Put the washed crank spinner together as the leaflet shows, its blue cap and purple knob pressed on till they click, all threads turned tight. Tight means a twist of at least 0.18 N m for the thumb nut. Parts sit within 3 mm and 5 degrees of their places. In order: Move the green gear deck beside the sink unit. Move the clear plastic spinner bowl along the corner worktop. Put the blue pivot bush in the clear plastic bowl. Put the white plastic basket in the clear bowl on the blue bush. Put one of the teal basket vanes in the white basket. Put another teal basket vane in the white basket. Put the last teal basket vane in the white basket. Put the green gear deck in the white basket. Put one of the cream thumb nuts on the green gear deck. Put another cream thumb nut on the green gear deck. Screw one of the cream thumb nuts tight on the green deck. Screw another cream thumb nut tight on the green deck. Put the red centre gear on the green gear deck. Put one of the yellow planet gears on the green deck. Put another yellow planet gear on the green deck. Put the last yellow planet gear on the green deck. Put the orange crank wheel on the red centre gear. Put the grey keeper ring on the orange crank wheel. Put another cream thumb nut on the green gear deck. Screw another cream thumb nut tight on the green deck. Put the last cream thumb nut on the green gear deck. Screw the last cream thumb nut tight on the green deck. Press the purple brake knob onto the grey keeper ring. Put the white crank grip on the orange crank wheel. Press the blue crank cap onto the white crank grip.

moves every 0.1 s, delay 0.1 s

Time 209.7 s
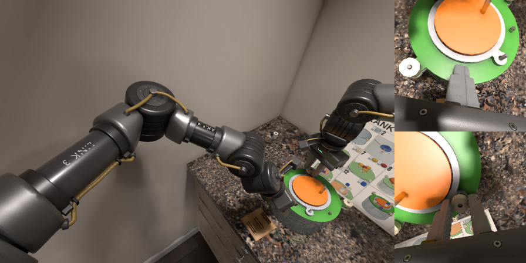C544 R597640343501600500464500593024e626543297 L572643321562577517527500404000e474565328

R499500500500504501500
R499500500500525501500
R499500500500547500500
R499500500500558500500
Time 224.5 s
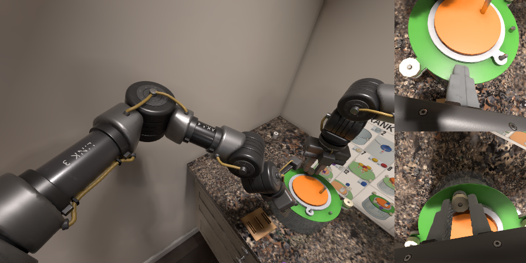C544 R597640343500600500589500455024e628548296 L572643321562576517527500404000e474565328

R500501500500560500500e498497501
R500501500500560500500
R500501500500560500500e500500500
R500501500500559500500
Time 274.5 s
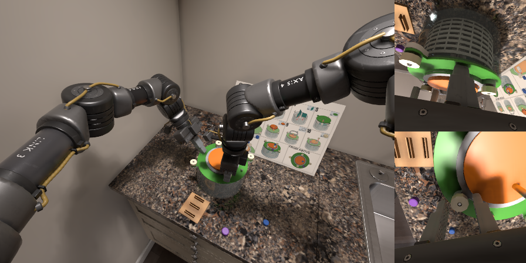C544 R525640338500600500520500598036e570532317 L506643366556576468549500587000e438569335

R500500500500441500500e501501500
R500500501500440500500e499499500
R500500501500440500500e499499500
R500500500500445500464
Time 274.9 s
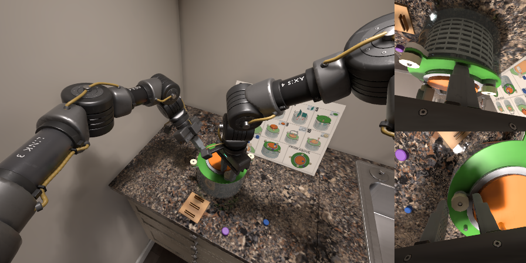C544 R525640338500600500438500579036e570532317 L506643366556576468549500587000e438569335

R500500500500464500500
hold
hold
R500500500500504500500
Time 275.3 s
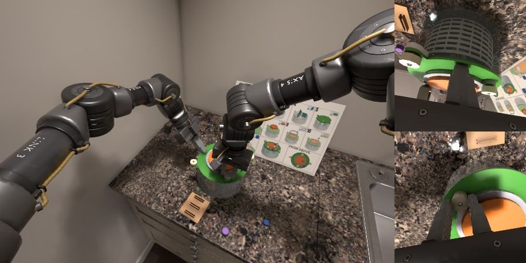C544 R526640338500600500411500546024e569531316 L506643366556576468549500587000e438569335

R500500500500524500500
R500500500500546500500
R500500500500557500500
R500500500500559500500
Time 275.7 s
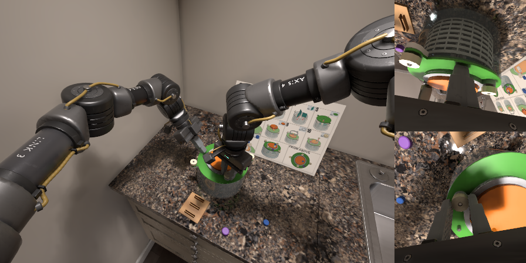C544 R526640338500600501440500580024e571533317 L506643366556576468549500587000e438569335

R500500500500559501500
R500500500500559501500
R500500500500560500500e505513502
R500500500500559500500
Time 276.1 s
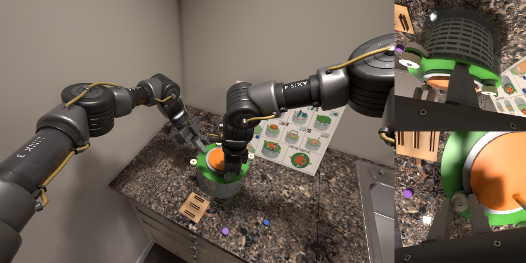C544 R526640338500600500521500598024e575539318 L506643366556576468549500587000e438569335

R500500501500560501500
R500500501500560501500
R500501501500559500500e504511501
R500501501500560500500e501507501
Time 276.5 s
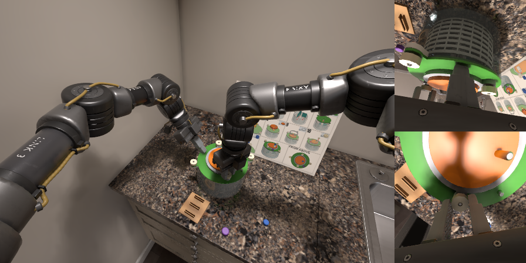C544 R526640338500600500589500546024e577545319 L506643366556576468549500587000e438569335

R500501501500560500500e501501500
R500501501500560500500e500501500
R500501501500559500500e499499500
R500501501500559500500
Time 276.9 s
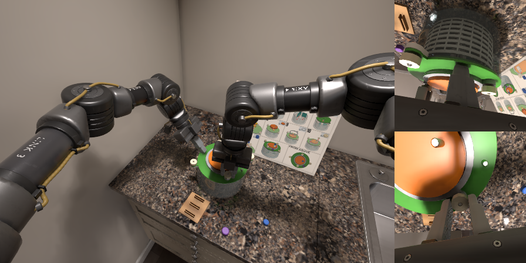C544 R526640338500600500593500462024e577547319 L506643367556576468549500587000e438569335

R500501501501560500500e500499500
R500501501501560500500
R500501501500560500500e500499500
R500501501500560501500e502497499
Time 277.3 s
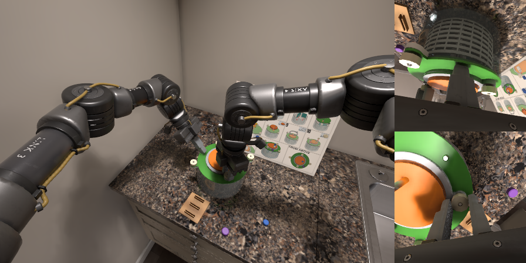C544 R526641338501600500531500405024e577548319 L506644366556576468549500587000e438569335

R500501500501560500500e501495499
R500501500500559500500e501500500
R500501501500559500500e502500500
R500501500500559500500e501499500
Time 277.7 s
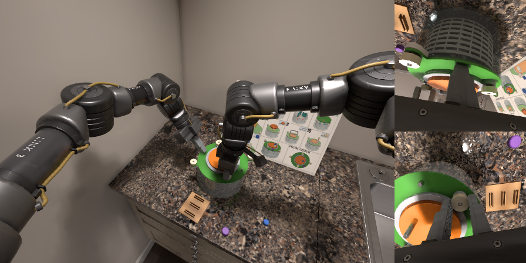C544 R526640338500600500447500415024e578546319 L506643366556576468549500587000e438569335

R500501500500560500500
R500501500500556500500
R500501500500535500500
R500501500500513500500
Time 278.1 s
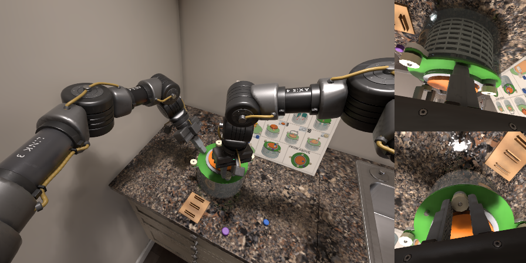C544 R526640338500600500402500480024e578549319 L506643366556576468549500587000e438569335

hold
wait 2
R500501500500500500512
hold
hold
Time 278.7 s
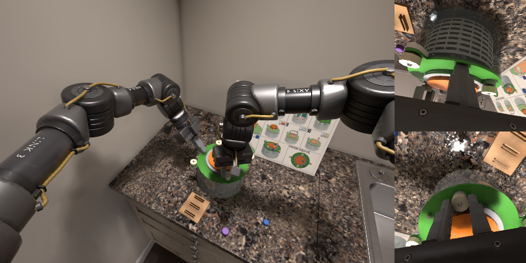C544 R526640338500600500401500485027e579549319 L506643366556576468549500587000e438569335

R500500501
R500500501500496500500
R500500501500476500500e497493500
R500500500500454500500
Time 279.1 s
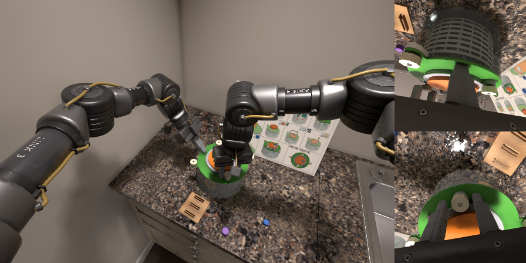C544 R526640338500600500401500483036e579550319 L506643366556576468549500587000e438569335

R500499500500442500500
R500500500500441500500e493486499
R500500501500440500500
R500500501500440500500
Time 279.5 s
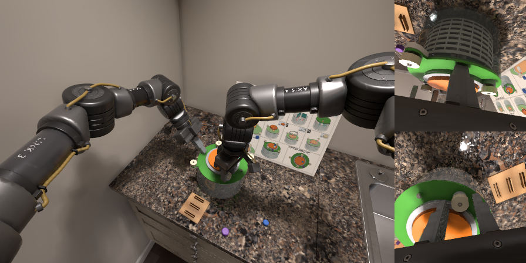C544 R525641338500600500440500420036e577545319 L506644366556576468549500587000e438570335

R500500500500440500500e493486498
R501500500500441500500
R501499501500441500500
R500499500500441500500e492484497
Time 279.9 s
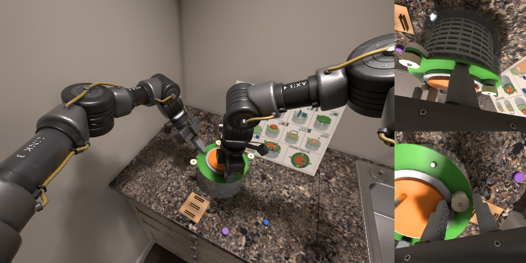C544 R526640338500600500522500403036e574539318 L506643366556576468549500587000e438569335

R500500500500440500500
R500500500500441500500
R500500501500441500500e497495499
R500500501500441500500e499498500
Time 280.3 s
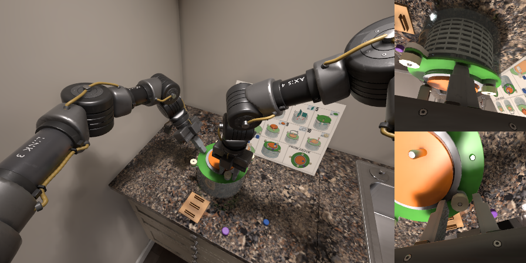C544 R526640338500600500589500454036e571533317 L506643366556576468549500587000e438569335

R500500500500441500500e501500500
R500500500500440500500
R500500500500440500500e500500500
R500500501500440500500e503503501
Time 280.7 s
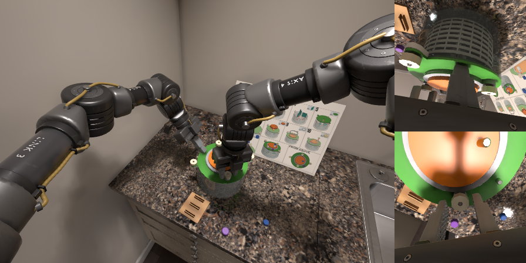C544 R526640338500600500592500538036e570532317 L506643366556576468549500587000e438569335

R500501501500441500500
R500500501500441500500e500500500
R500500500500441500500
R501500500500440500500e502502500
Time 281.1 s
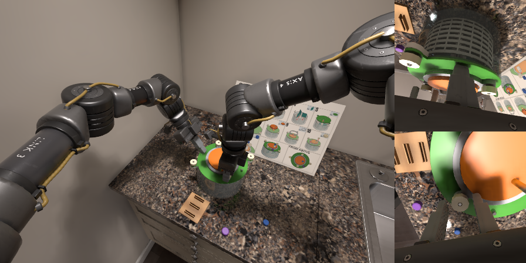C544 R525640338500600500530499595036e570532317 L506643366556576468549500587000e438569335

R500500500500440500500
R500500500499440500500e502503501
R500500501500440500500
R500501501500445500464
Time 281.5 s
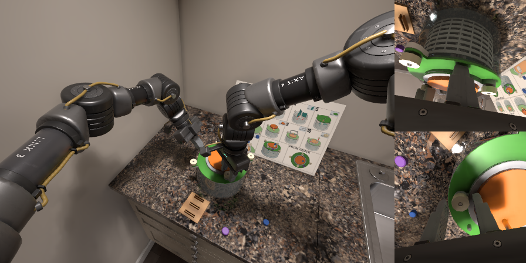C544 R525640338500600500446500584036e570532317 L506643366556576468549500587000e438569335

R500500500500465500500
R500500500500486500500
hold
hold
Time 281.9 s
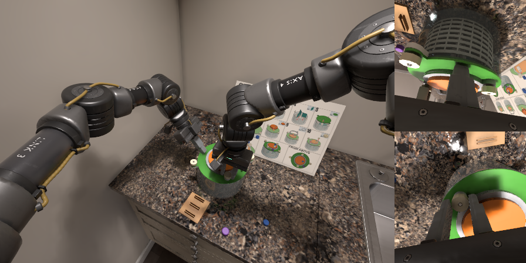C544 R526640338500600500411500545024e569531316 L506643366556576468549500587000e438569335

hold
R500500501500504500500
R500500501500524500500
R500500501500545500500
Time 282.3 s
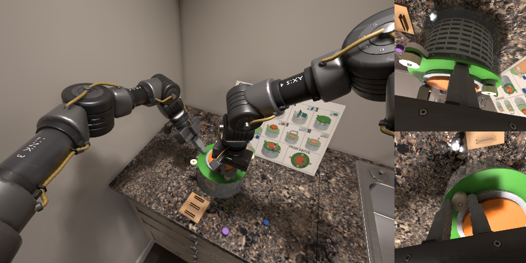C544 R525640338500600500414500550024e569531316 L506643366556576468549500587000e438569335

R501500501500556500500
R501500501500559500500
R500500501500559500500
R500500500500558500500
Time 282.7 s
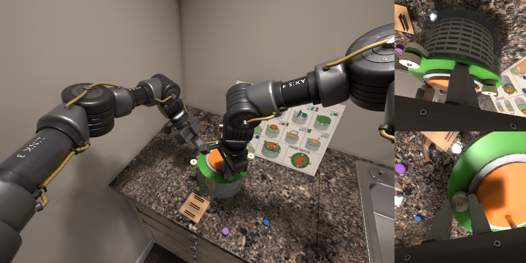C544 R526640338500600500477500597024e572536317 L506643366556576468549500587000e438569335

R500500500500557500500e508509501
R500500500500558501500
R500500500500559500500
R500500500500559500500
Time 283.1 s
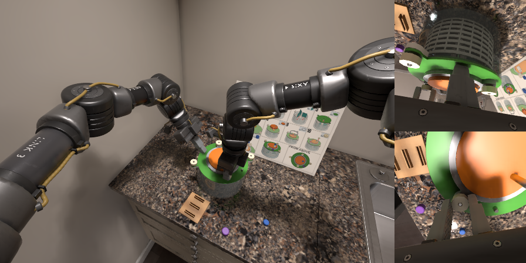C544 R526640338500600500558500582024e575541318 L506643366556576468550500587000e438569335

R500500500500558500500
R500500500500559500500
R499500500500559500500e503502500
R499500500500559501500e499500500
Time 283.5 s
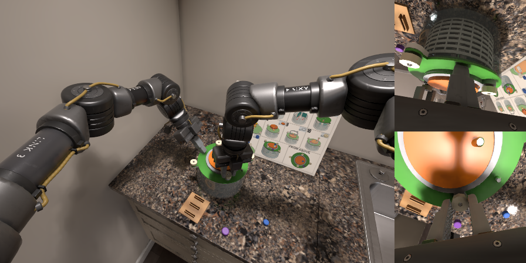C544 R526640338500600500600500510024e578547319 L506643366556576468550500587000e438569335

R499500500500558500500e500499500
R499500500500559500500e500500500
R499500500500559500500e502501500
R499501500500560500500e500499500
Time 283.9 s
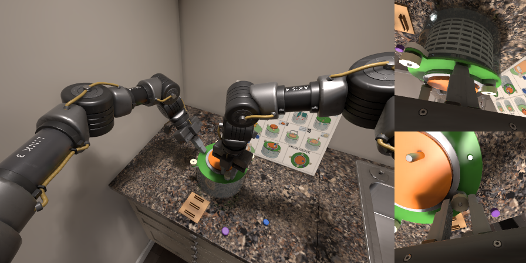C544 R526640338500600500573500432024e577546319 L506643366556576468549500587000e438569335

R500501501500559500500e501500500
R500501501500558500500e500498500
R500501501500560500500
R500500500500556500500e499499500
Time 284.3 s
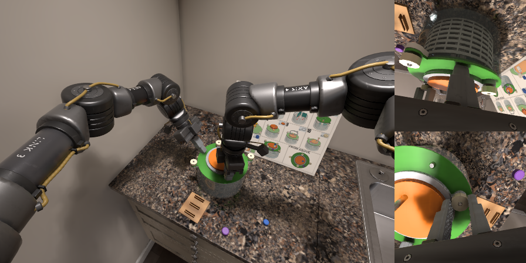C544 R525640338500600500498500400023e577546319 L506643366556576468549500587000e438569335

R500500500500536501500e501493499
R500500500500515500500
R500500500500504500500
hold
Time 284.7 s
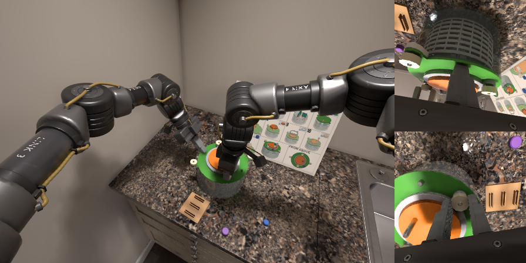C544 R525640338500600500457500410024e577545319 L506643366556576468549500587000e438569335

R500500500500501500511
hold
hold
hold
R501499500 L500500500
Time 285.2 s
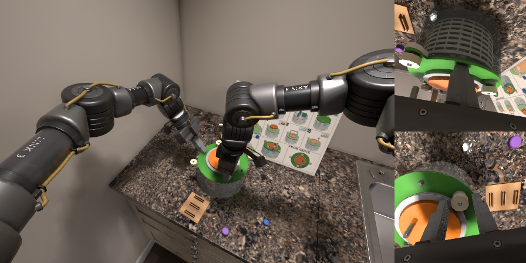C544 R525640338500600500457500410035e577545319 L506643366556576468549500587000e438569335

R504492499 L500490497501499502500
R510485496 L502480492502498504538
R522483489 L506478478505494509500
R533485481 L510483463507490515500
